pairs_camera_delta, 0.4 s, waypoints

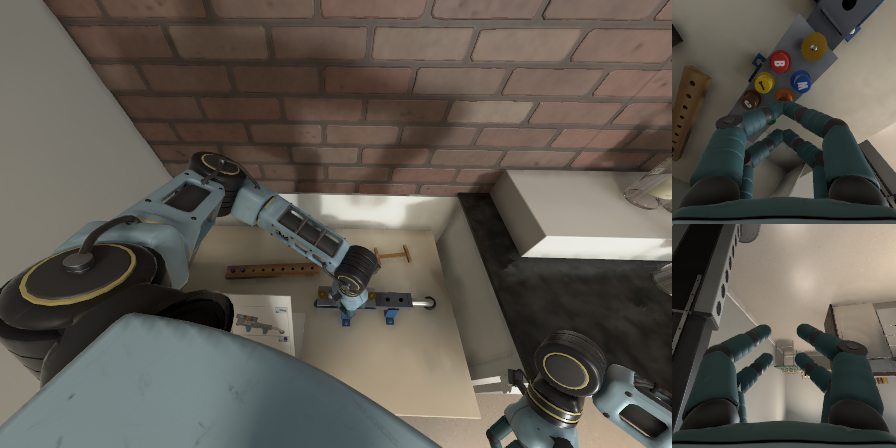R 301 406 386, -14 96 23, 98 17 -13, 26, tips 18 -21 131, 19 21 131, -19 20 131, -19 -21 131. L 28 210 638, -5 57 82, 62 66 -42, 0, tips 18 4 129, 19 -6 129, -19 -6 130, -19 4 130. Base. Camera 1617, 0 -60 -80

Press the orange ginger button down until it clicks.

R: position x=-1 y=+0 z=+0 thumb thumb_x=+0 thumb_y=+0 thumb_z=+0 index index_x=+0 index_y=+0 index_z=+0 middle middle_x=+0 middle_y=+0 middle_z=+0 ring ring_x=+0 ring_y=+0 ring_z=+0 | L: position x=-1 y=+9 z=+12 rotation rx=+0.3 ry=-0.1 rz=+0.1 thumb thumb_x=+0 thumb_y=-21 thumb_z=-14 index index_x=+0 index_y=+32 index_z=-26 middle middle_x=+0 middle_y=+34 middle_z=-28 ring ring_x=+0 ring_y=-34 ring_z=-29 | base forward=+0 left=+0 turn_left=+0.0
